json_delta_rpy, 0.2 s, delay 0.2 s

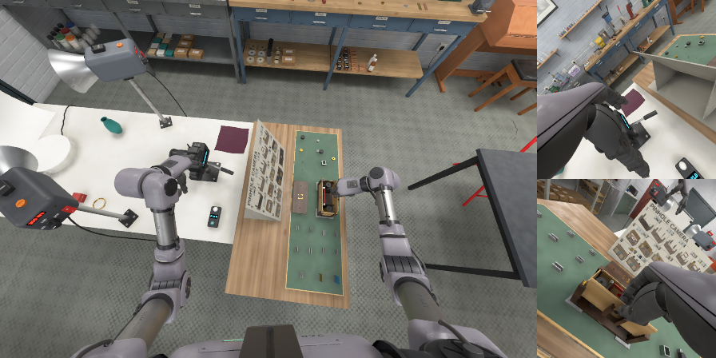R 434 -342 121, 3 6 -100, 8 99 6, 0, tips 14 40 124, 21 55 125, 5 54 125, -12 43 56, -28 40 51. L 480 270 319, 0 0 -100, -94 34 0, 96, tips 15 12 123, 26 -105 124, 5 -106 125, -16 -106 122, -40 -102 103. Base. Head -3 69. Camera 216 -3 939, 36 -2 -93, -5 -100 0

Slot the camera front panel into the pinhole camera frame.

{"right": {"position": {"x": -0.1, "y": -0.1, "z": -4.6}}}
